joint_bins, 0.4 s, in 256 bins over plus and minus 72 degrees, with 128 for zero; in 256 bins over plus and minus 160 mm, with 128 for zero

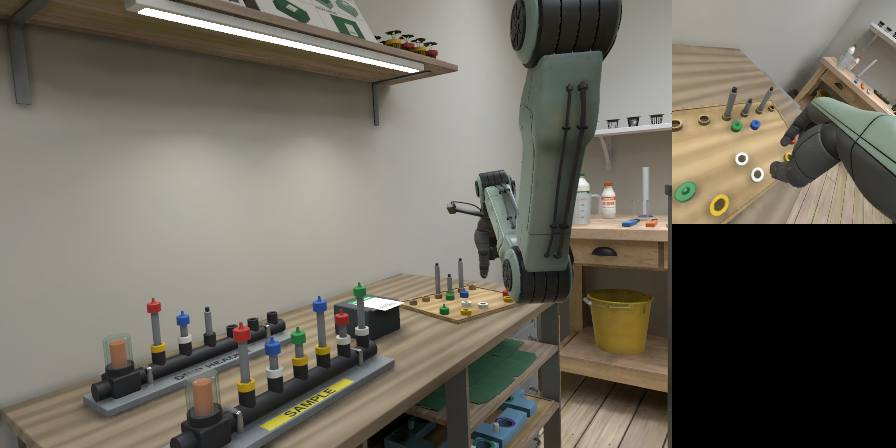R joints 72 15 106 -7 -83 16, 262 -560 110, 8 -3 -100, 3 -100 3, 18, tips 20 31 148, 20 83 150, 8 52 89, -13 49 80. Torso joints 655. Base. Camera 102 762 378, 40 -91 -10, -92 -40 -6

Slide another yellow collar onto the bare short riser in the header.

137 133 107 126 142 133 38 128 128 128 128 128 128 128 128 128 128 128 128 128 128 128 128
